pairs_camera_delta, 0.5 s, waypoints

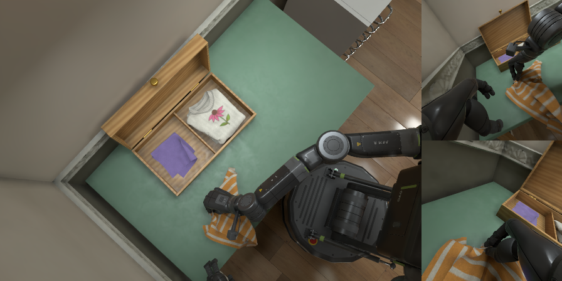R 4 247 1294, -13 39 91, -89 -46 7, 0, tips 14 39 125, 24 49 125, 6 50 125, -10 42 56, -22 41 51. L 36 419 1162, 1 -12 99, 74 67 8, 56, tips 15 -11 124, 24 -82 125, 6 -83 125, -10 -40 66, -21 -39 59. Base. Camera 2115, 0 -15 -99

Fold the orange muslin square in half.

R: position x=+17 y=-13 z=-49 rotation rx=+0.1 ry=+0.0 rz=+0.0 thumb thumb_x=+6 thumb_y=+39 thumb_z=-21 index index_x=-6 index_y=-18 index_z=-9 middle middle_x=-2 middle_y=-17 middle_z=-10 ring ring_x=+0 ring_y=+0 ring_z=+0 little little_x=+1 little_y=-1 little_z=+1 | L: position x=+1 y=+0 z=+0 thumb thumb_x=+0 thumb_y=+0 thumb_z=+0 index index_x=+0 index_y=+0 index_z=+0 middle middle_x=+0 middle_y=+0 middle_z=+0 ring ring_x=+0 ring_y=+0 ring_z=-1 little little_x=+0 little_y=+0 little_z=+0 | base forward=+0 left=+0 turn_left=+0.0
